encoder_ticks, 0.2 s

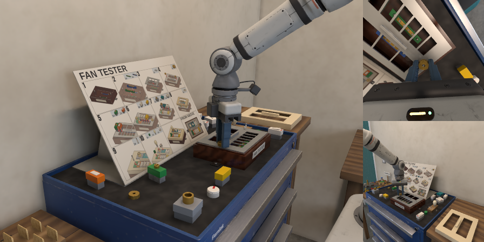R joints -12 11 116 0 54 135, 480 90 60, -1 0 -100, -84 54 0, 23. Torso joints 476. Camera 48 828 389, 59 -75 -30, -78 -62 1
1910,2171,3365,2047,2661,3586,23,476

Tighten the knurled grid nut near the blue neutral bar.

1910,2171,3365,2044,2656,3661,14,476
